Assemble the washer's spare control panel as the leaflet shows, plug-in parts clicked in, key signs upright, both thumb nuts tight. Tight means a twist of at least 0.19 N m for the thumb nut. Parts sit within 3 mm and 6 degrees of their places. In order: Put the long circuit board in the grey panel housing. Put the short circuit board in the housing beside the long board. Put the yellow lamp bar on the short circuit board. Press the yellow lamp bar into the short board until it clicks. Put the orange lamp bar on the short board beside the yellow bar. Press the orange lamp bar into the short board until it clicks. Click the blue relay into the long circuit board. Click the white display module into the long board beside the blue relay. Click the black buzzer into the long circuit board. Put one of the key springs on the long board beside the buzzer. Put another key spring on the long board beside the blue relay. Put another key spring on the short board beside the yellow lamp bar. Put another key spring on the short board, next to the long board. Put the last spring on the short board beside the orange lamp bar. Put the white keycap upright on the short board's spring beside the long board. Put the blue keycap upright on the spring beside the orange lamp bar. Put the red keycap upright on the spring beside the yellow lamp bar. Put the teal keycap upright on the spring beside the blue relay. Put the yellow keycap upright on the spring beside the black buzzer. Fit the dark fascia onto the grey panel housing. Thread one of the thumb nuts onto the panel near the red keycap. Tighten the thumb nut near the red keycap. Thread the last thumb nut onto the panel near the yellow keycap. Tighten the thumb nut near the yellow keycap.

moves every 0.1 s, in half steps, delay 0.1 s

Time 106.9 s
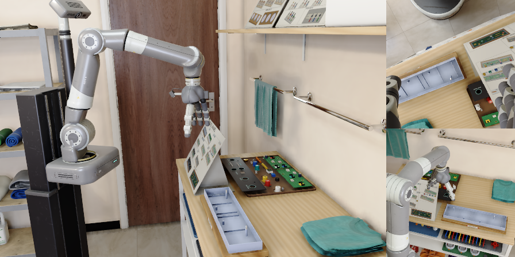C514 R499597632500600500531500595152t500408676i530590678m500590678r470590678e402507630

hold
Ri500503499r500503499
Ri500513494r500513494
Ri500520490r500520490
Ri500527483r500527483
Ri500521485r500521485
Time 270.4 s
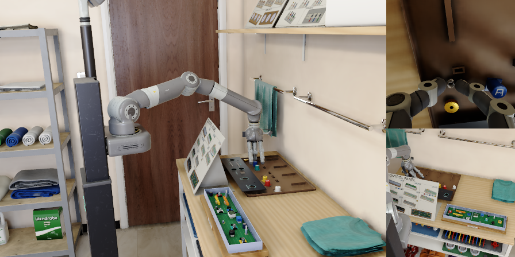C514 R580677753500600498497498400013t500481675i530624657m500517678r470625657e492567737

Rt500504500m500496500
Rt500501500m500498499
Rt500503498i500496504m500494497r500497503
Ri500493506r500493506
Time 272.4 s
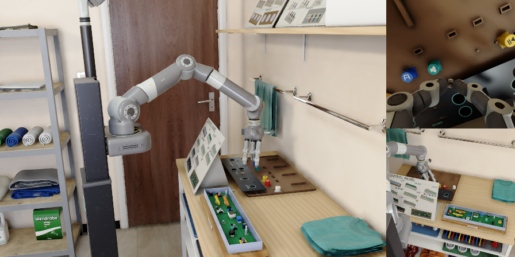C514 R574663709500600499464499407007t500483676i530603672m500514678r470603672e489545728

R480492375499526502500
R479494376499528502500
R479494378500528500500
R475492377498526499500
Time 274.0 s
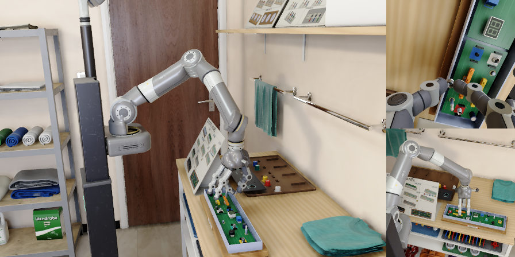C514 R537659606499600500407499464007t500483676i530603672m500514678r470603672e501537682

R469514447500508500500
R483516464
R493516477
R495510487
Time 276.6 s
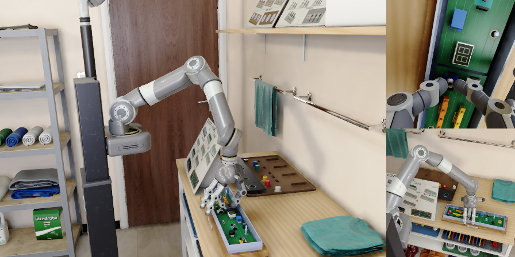C514 R531669593499600500405499468009t500483676i530603672m500515679r470603672e504543670

Rt500497500m500503500
Rt500498500i500503499m500503500r500503498
Ri500512493r500512493
Ri500515490r500515490
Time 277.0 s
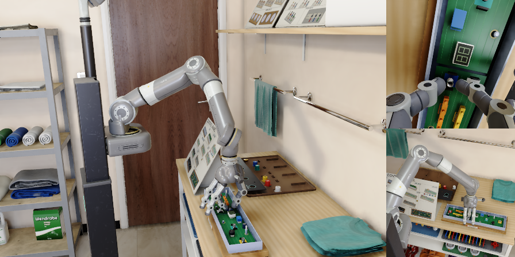C514 R531669593499600500405499468015t500480676i530605671m500518679r470605671e504543670

R500492500i500513490m500500499r500514490
R500478500i500510492r500505495
R507460508500494500500i500507494r500505496
R523446522499484502500r500506495
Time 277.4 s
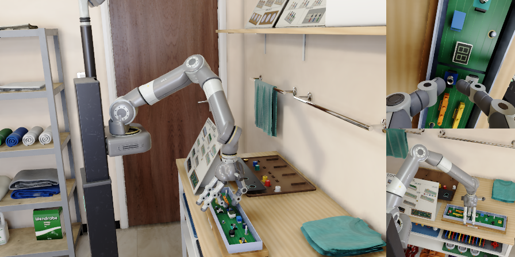C514 R531665593499600500405499468016t500480676i530621660m500519678r470619662e504542671

R546456543499470502500i500502498
R569482565499452502500
R585500578499442502500r500501499
R590504583498438504500
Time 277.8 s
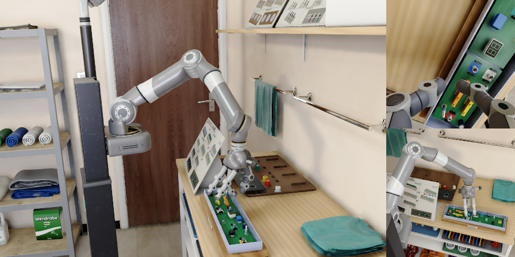C514 R543658605499600499418498442016t500480676i530624657m500519678r470624658e501537677

R588504582497438501500
R588506582497440501500r500502498
R586510581497440501500
R586514581500440500500
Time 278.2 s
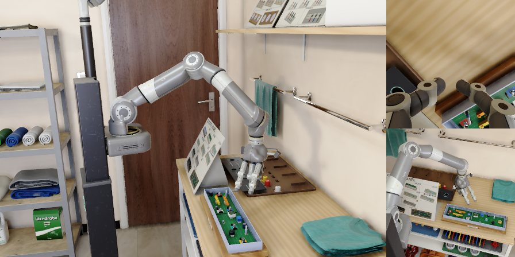C514 R563659623498600496455495411016t500480676i530624657m500519678r470623659e503540684

R583514578500442500500
R579514573498446499500
R569516565498456499500
R557518553499470497500
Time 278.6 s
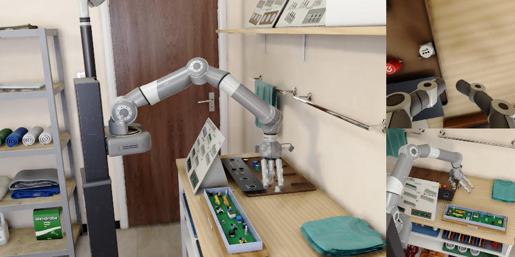C514 R581662640499600494497494400016t500480676i530624657m500519678r470623659e506546687

R542518539501484498500
R528518526501494498500
R518514515
R511508509
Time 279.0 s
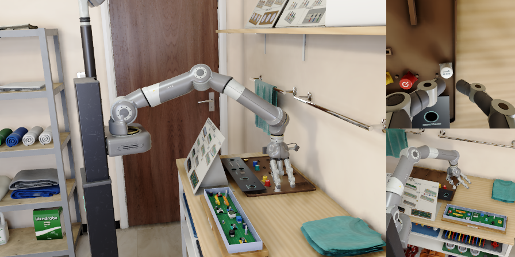C514 R590667648500600494508494401016t500480676i530624657m500519678r470623659e509554689

R505504504
R501502503
R502500501
hold
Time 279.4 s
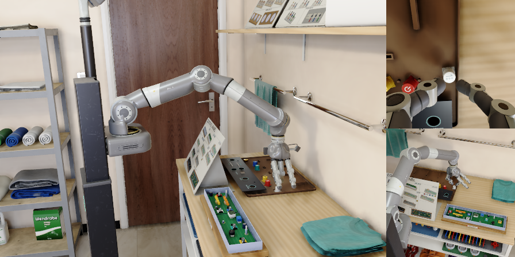C514 R591667649500600494508494400016t500480676i530624657m500519678r470623659e509555689

hold
hold
hold
R500514500t500495500m500505500
R500528500t500492500m500507500
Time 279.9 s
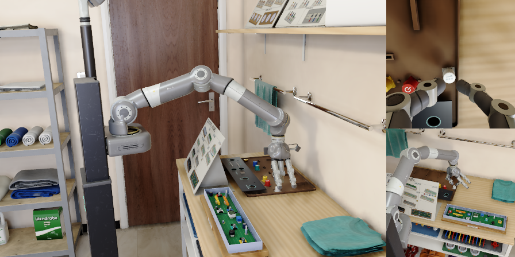C514 R591668649501600494507494400016t500480676i530624657m500519678r470623659e509556689

R500532500
R500528500
R499520502
R499512502
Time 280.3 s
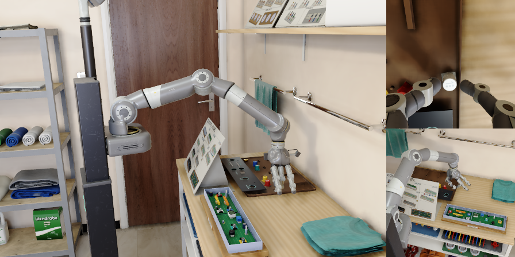C514 R591674649500600494507494400030t500472676i530624657m500525678r470623659e510559688

R500506500
R500502500
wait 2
Rt500505500m500496500r500502498
hold
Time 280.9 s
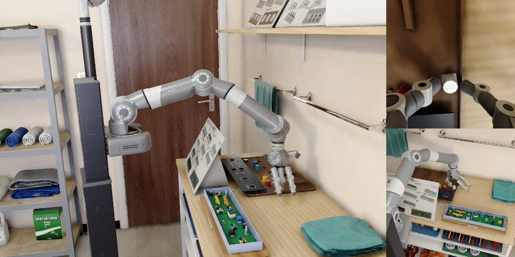C514 R591675649501600494507494400030t500472676i530624657m500526678r470623659e511560688

Rm500496500
Rt500505500m500496500
Rt500505500m500501500
Rm500501500
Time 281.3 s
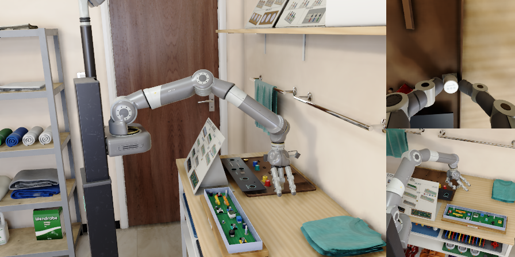C514 R591675649501600494507494400022t500477676i530624657m500522678r470622659e511560688

Rt500502499i500499501m500493498r500502498
Rt500505497i500494505m500485495r500498501
Rt500509496i500493506m500480493r500494505
Ri500492506r500493506
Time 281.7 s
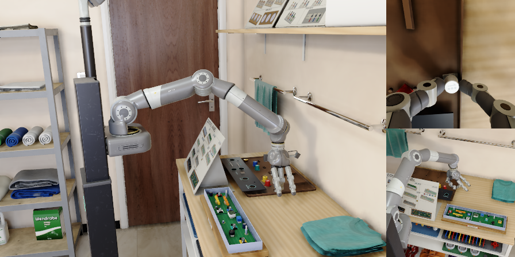C514 R591675649501600494507494400019t500479675i530623658m500522678r470620661e511560688

Rt500509497i500492506r500494504
Ri500492506r500495503
Ri500492505r500495503
Ri500492505r500492505
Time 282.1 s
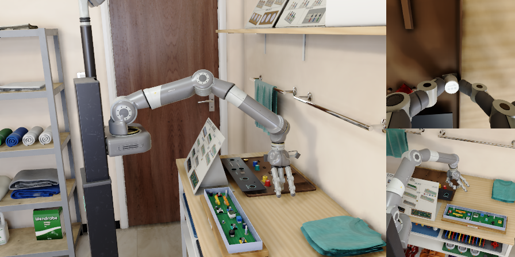C514 R591675648501600494507494400018t500480675i530613666m500521678r470610668e511560688

Ri500492505r500492505
R499492502i500492505
R499478502i500492504r500496502
R495458498i500493503
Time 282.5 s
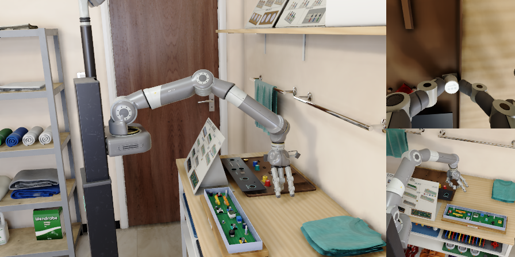C514 R591675649501600494507494400018t500480675i530603672m500521678r470603673e511560688

R484440486
R460442467500502500500i500497502r500498501e479444503
R430460442499506502500
R412478429499506502500
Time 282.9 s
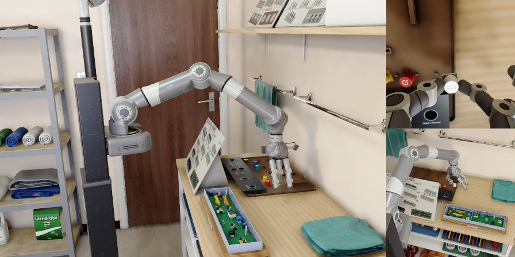C514 R587664645501600494507494400018t500479675i530596675m500520678r470600674e507550689

R409482425500506500500
R409484425502508501500
R409484425501508503500
R407488425499506502500
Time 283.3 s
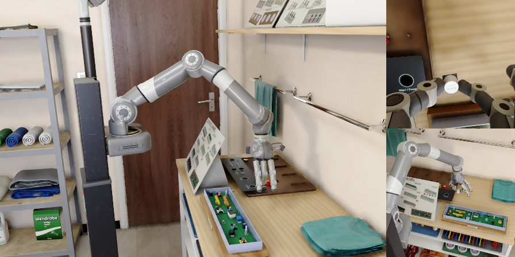C514 R567659629501600494502494400018t500479675i530595677m500520678r470599675e501536684

R408492427499506502500
R408494427499508502500
R409498425499508502500
R411500429500506500500
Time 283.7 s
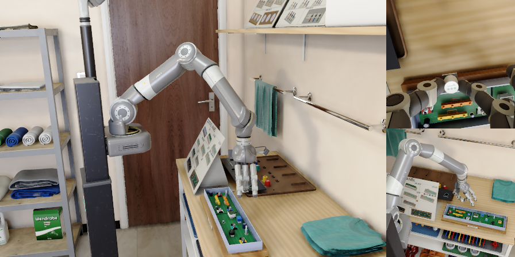C514 R546657613501600494497494400018t500479675i530595677m500520678r470599675e495528676

R420502435500506500500
R433506445
R448512459499502502500
R463516470
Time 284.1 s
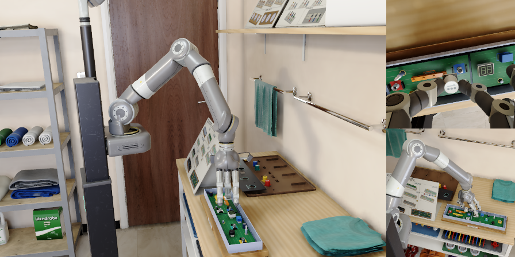C514 R528658598501600494493494400018t500479675i530595677m500520678r470599675e490523666

R474516479
R484510486
R490506493
R495504498
